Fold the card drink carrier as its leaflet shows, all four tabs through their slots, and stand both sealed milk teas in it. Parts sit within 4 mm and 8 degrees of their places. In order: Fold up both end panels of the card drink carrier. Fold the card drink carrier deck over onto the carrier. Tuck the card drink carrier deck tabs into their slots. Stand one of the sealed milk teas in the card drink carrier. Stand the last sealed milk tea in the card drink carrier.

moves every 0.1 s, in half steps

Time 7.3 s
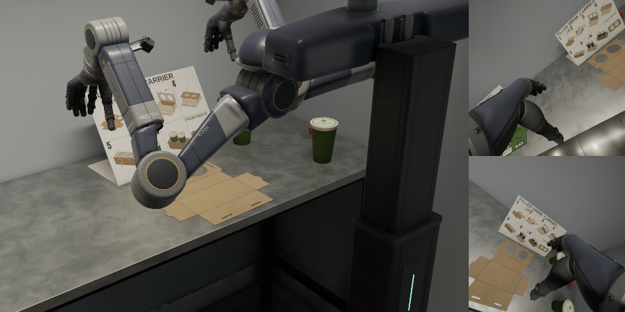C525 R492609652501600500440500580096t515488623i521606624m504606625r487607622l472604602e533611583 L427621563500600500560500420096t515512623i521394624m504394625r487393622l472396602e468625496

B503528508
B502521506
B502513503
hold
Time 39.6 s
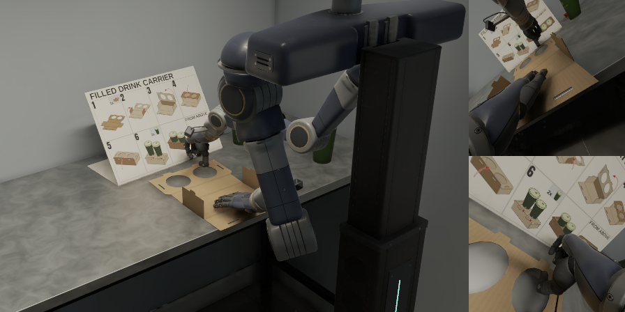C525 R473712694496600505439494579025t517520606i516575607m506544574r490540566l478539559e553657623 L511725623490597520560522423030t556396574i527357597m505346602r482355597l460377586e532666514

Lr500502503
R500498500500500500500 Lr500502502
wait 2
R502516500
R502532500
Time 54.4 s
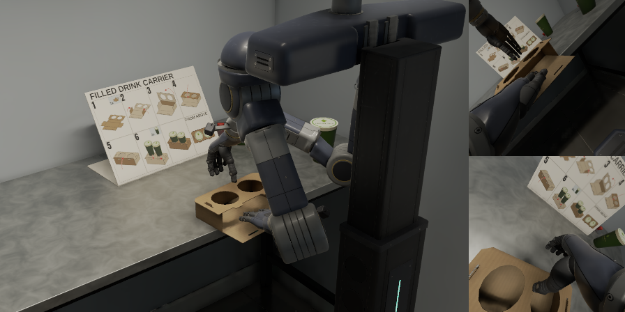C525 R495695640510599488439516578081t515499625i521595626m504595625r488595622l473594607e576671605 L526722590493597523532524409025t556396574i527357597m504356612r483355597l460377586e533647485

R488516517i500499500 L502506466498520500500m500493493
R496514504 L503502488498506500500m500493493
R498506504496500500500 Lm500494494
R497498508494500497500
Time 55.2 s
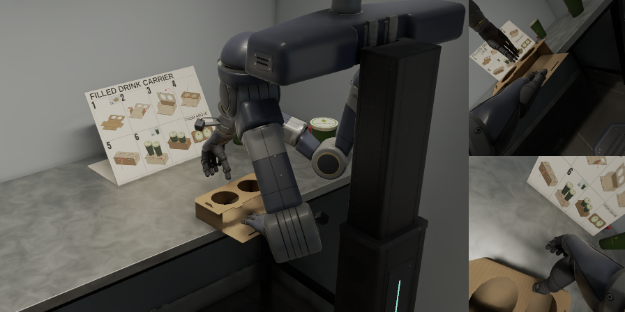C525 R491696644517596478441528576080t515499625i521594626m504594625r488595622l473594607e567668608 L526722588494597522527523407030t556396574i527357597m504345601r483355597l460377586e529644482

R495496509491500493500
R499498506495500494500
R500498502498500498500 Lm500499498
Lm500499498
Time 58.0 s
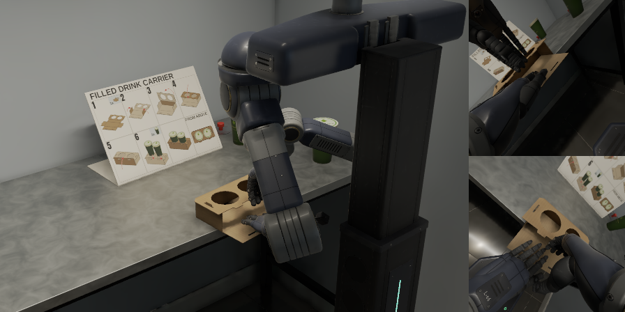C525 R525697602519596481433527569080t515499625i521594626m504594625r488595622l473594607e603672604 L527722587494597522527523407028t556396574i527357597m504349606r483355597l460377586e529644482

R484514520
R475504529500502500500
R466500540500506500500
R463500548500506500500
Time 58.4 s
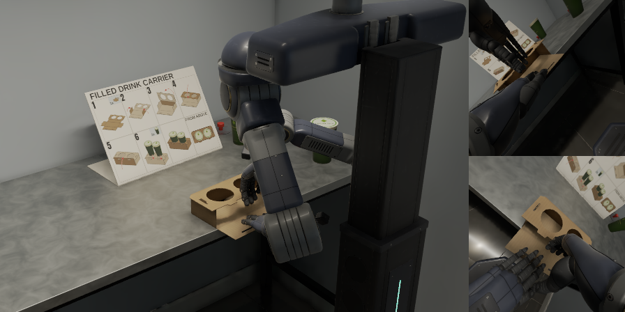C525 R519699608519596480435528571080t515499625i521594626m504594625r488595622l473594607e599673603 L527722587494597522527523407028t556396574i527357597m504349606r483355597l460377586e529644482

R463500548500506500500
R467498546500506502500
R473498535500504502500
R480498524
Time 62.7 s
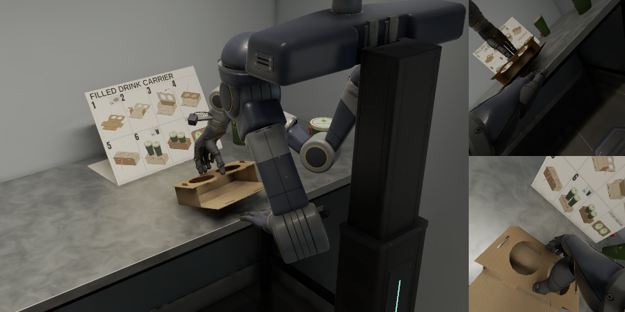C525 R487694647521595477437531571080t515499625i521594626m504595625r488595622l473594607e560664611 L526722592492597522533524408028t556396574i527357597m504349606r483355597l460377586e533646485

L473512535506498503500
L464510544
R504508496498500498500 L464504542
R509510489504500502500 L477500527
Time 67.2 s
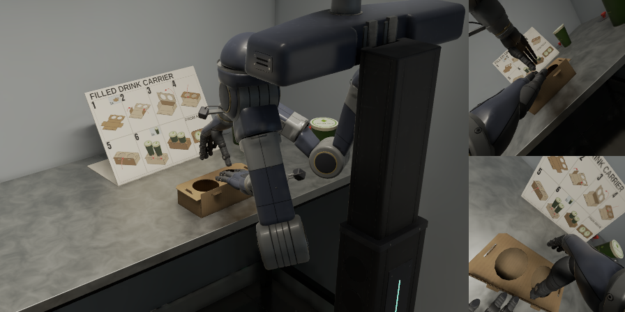C525 R491685651509599490435513575096t516489623i521605624m504607625r487606622l472603603e567668609 L508699611487595529539532414028t556396574i527357597m504350606r483355597l460377586e525658495

R540452574515500512500t499499500 L432444541492486497500
R532470591509500507500 L425452552494486497500
R522480596507500505500 L421456554494486497500
R518486597507500505500 L419458553496486496500
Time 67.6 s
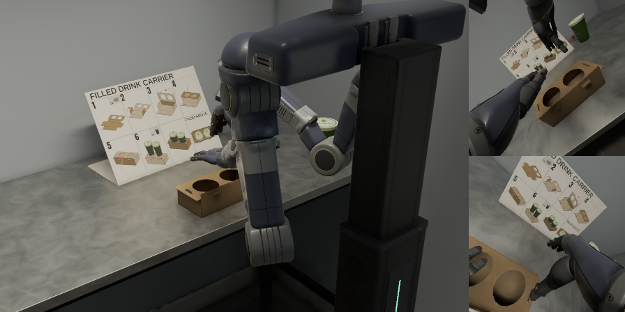C525 R497677670502600498435502576096t515488623i521606624m504607625r487606622l472603603e567667613 L492688621488597522549526416028t556396574i527357597m504350606r483355597l460377586e520668513

R520484596507500505500 L421458550496486496500
R520482596507500505500 L421458550494484499500
R520484596507500505500 L421456550494484499500
R520486596507500505500 L418456543496486498500
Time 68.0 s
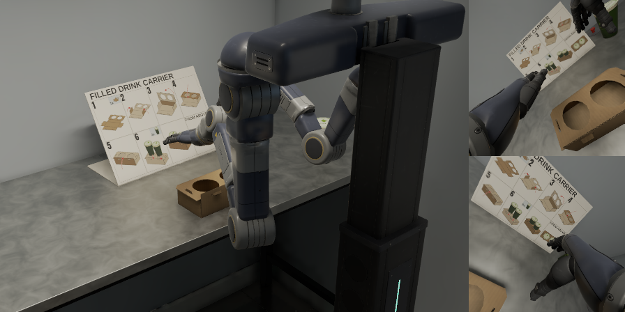C525 R501674692498600502434497575096t515488623i521606624m504607625r487606622l472603603e563664622 L474679632488598517558521421028t556396574i527357597m504350606r483355597l460377586e511673537

R520488596507500505500e480474540 L413456531496488498500
R520492596507502505500 L414460503498490498500
R518496595507502505500 L415466471500492498500
R520500594509500505500 L420472444500496500500
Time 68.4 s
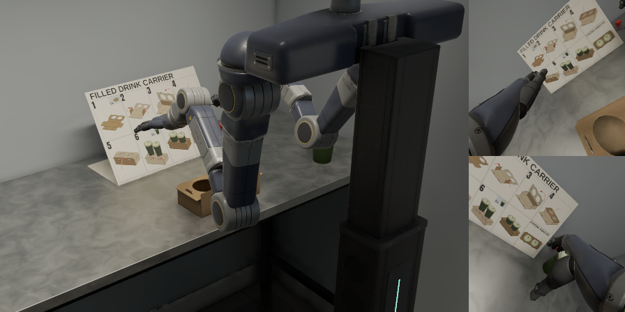C525 R504673714494600506435492575096t515488623i521606624m504607625r487606622l472603603e559658632 L455671633489598513565517426028t556396574i527357597m504350606r483355597l460377586e503672550

R520504596509500505500 L424474429
R520506596507500505500 L428476427
R518506595507500505500 L430478429
R514506579507500505500 L453484453
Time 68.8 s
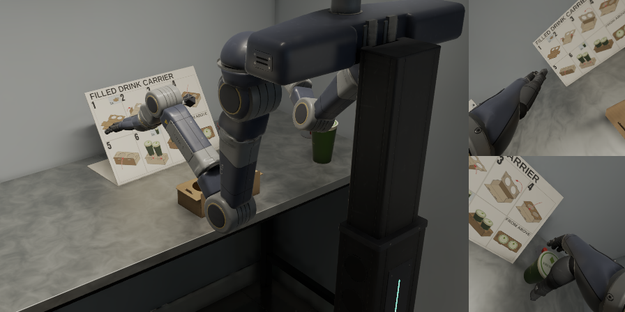C525 R508674736491599511435486575096t515488623i521606624m504607625r487607622l472603603e559650644 L438666618488598514565518426028t556396574i527357597m504350606r483355597l460377586e501671550

R512504555 L484494482
R507500531504502504500 L500498496
R503498514
R502500504
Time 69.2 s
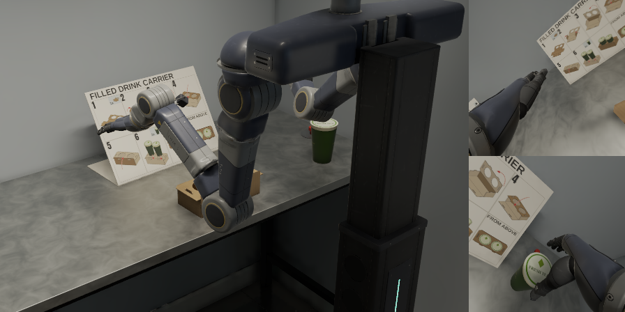C525 R509675745489599513436483575096t515488623i521606624m504607625r487606622l472603603e559645650 L436665616488598513565518426028t556396574i527357597m504350606r483355597l460377586e500671550

hold
hold
hold
hold
R502498496
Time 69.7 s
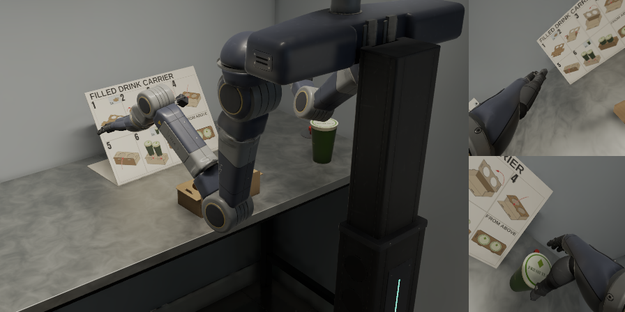C525 R509675746488598513436482575096t515488623i521606624m504607625r487606622l472603603e560645650 L436665616488598513565518426028t556396574i527357597m504350606r483355597l460377586e500671550

hold
hold
R499512494
R497528494
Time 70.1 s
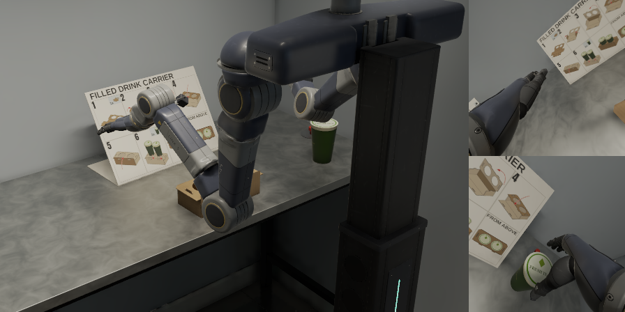C525 R509677745488598513436483575096t515488623i521606624m504607625r487606622l472603603e560646649 L436665616488598513565518426028t556396574i527357597m504350606r483355597l460377586e500671550

R497544494
R502548498
R504540498
R502528498
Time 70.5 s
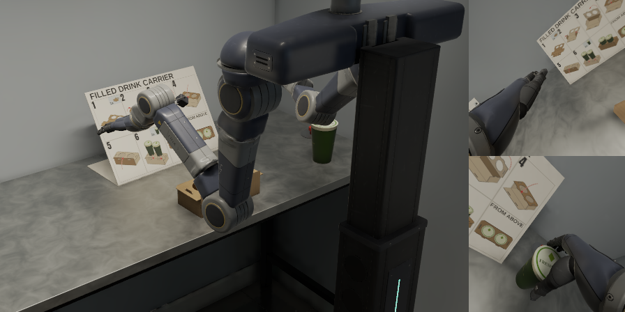C525 R509686745489598513436483575096t515488623i521606624m504607625r487606622l472603603e561648648 L436665616488598513565518426028t556396574i527357597m504350606r483355597l460377586e500671550

R500514498
R502504498
hold
hold
Rt500510501m500491500r500491500l500493503
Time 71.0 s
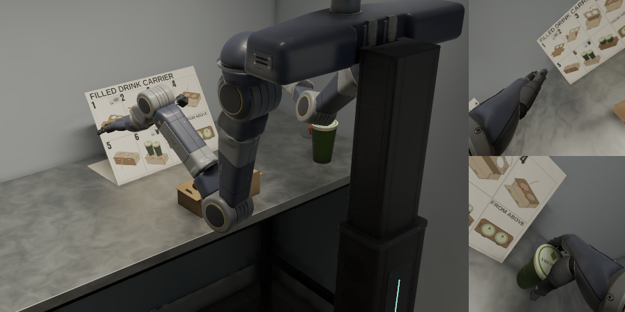C525 R509688745488598513436482575096t515488623i522607624m504606625r487606622l472603603e561648648 L436665616488598513565518426028t556396574i527357597m504350606r483355597l460377586e500671550

Rt500514501m500488500r500488500l501491505
Rt500508502m500488500r500488500l501490505
Rt500502502m500501500r500501500l500501499
Rt499515505i499489503m500497500r500501500l500504498
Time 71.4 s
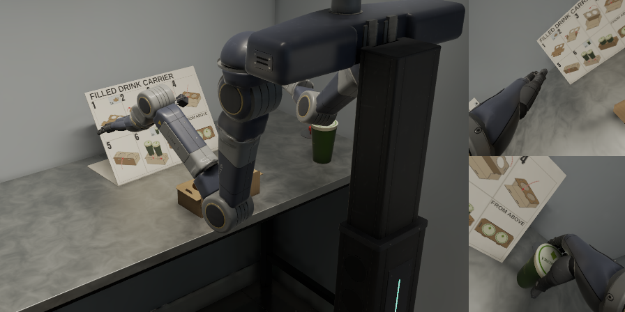C525 R509688745488598513436482575096t516492624i522608623m504599625r487597622l473593608e561648648 L436665616488598513565518426028t556396574i527357597m504350606r483355597l460377586e500671550

Rt499528504i499483505m500494500
Rt500536502i499479505m500490500r500495501
Rt500530500i499479504m500490500
R502494498t501527499i499475505m500486500r501495501l499501500
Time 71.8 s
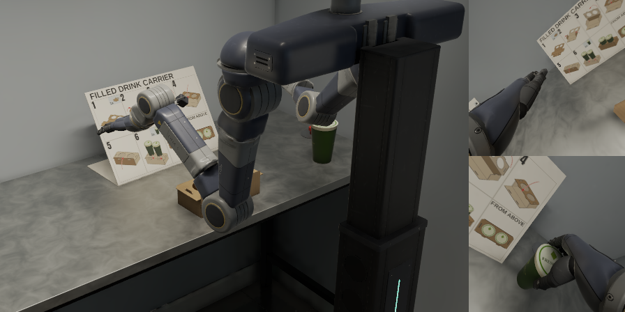C525 R509687745488598514436482574081t515505627i521604625m504598626r487596622l473595607e561648648 L436665616488598513565518426028t556396574i527357597m504350606r483355597l460377586e500671550

R502484498r501496500
R502456498500500498500t500526499
R500416500
R499392490t500529499i499481503m501490499r500497500
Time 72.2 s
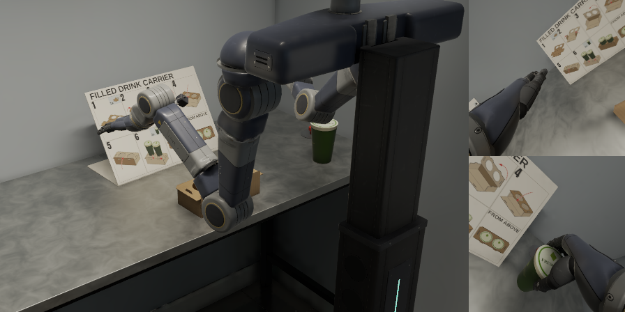C525 R509676745489598513436483575081t514502626i522601626m503595626r487594622l472596607e560647649 L436665616488598513565518426028t556396574i527357597m504350606r483355597l460377586e500671550

R495398470
R488422447
R480454422t502529499r500499500
R476480406e488536445
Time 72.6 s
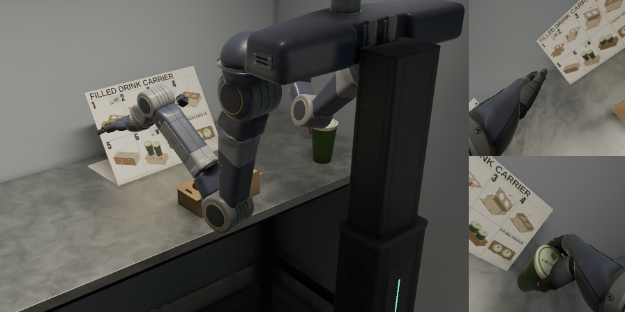C525 R506663732489598514436482575080t514502626i522600626m504595626r487594622l472596607e558649644 L436665616488598513565518426028t556396574i527357597m504350606r483355597l460377586e500671550

R476494402e492538441
R476498400
R476500400
R476500400
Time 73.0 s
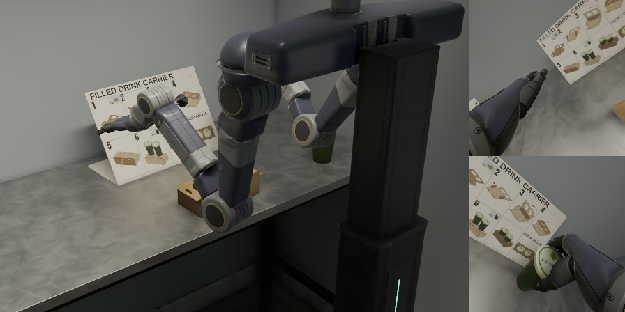C525 R500663711489598514436482575080t514502626i522600626m504595626r487594622l472596607e558657631 L436665616488598513565518426028t556396574i527357597m504350606r483355597l460377586e500671550

R476500400
R476500400
R476500400
R476500402
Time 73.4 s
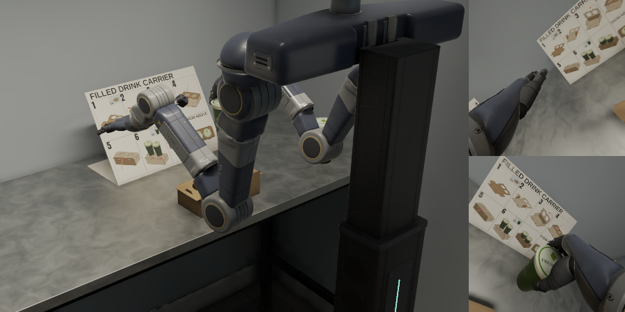C525 R495663689489598514436482575080t515502626i522600626m504595626r487594622l472596607e561663620 L436665616488598513565518426028t556396574i527357597m504350606r483355597l460377586e500671550

R476500402
R478500402
R478498402i499484503r500498500
R478498402
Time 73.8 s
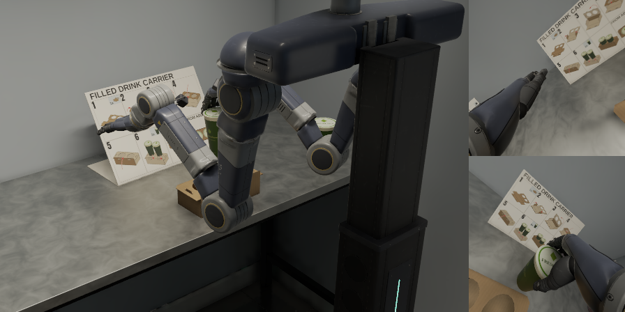C525 R490664668489598514436482575081t515503626i522601626m504595626r487594622l472596607e565667612 L436665616488598513565518426028t556396574i527357597m504350606r483355597l460377586e500671550

R476498402498498500500
R476500402
R478498404
R481498413
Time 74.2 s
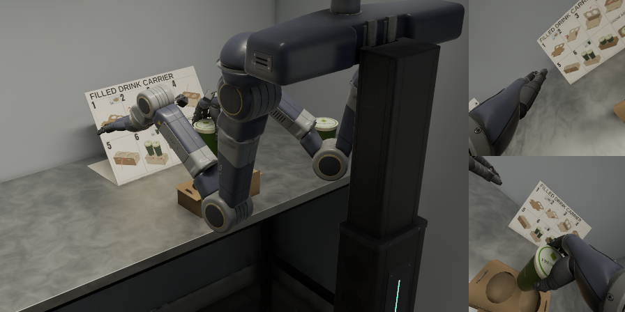C525 R484664646488598513435482574081t515503626i522601626m504595626r487594622l472596607e567668607 L436665616488598513565518426028t556396574i527357597m504350606r483355597l460377586e500671550

R485498431
R489498449
R494498464
R498496476
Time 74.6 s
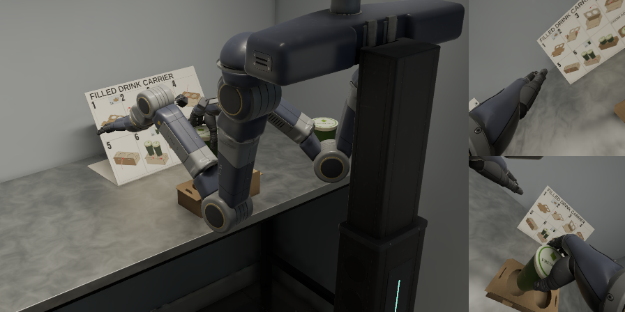C525 R482665636489598513435483574081t515503626i522601626m504595626r487594622l472596607e566668604 L436665616488598513565518426028t556396574i527357597m504350606r483355597l460377586e500671550

R499496486
R501496492
Rt501528499
hold
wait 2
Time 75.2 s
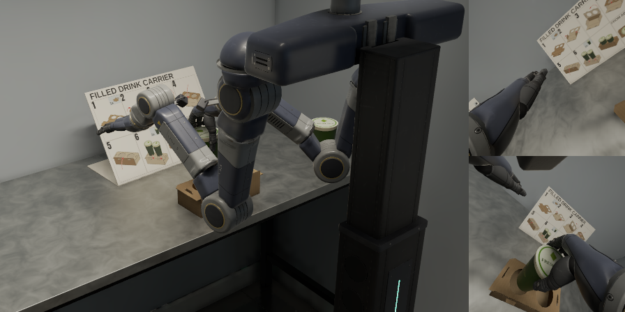C525 R481665635489599513435483574081t515503626i522601626m504595626r487594622l472596607e566668604 L436665616488598513565518426028t556396574i527357597m504350606r483355597l460377586e500671550

hold
R504496502
hold
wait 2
R504506496502500504500
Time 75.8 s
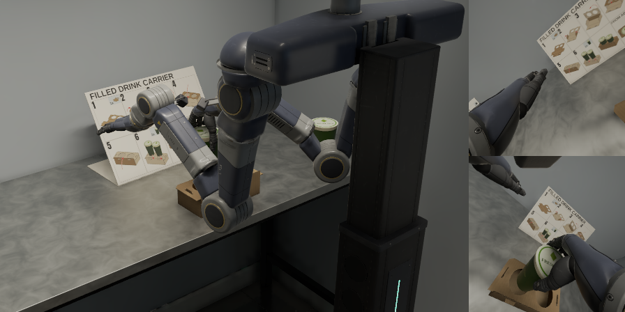C525 R481665635489599513435483574081t515503626i522601626m504595626r487594622l472596607e566668604 L436665616488598513565518426028t556396574i527357597m504350606r483355597l460377586e500671550

R501520492505500508500
R501538494
R504550498500500504500
R504554500t501527500i498484503m500490500r501498501
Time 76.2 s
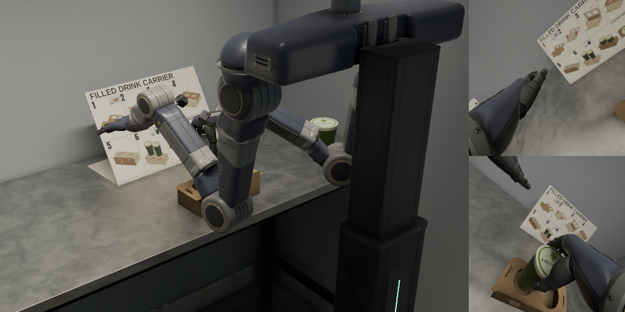C525 R481673634485598515436479574081t515503626i522601626m504595626r487594622l472596607e573670604 L436665616488598513565518426028t556396574i527357597m504350606r483355597l460377586e500671550

R504554500
R502544498r501496501
R502536498
R502524498
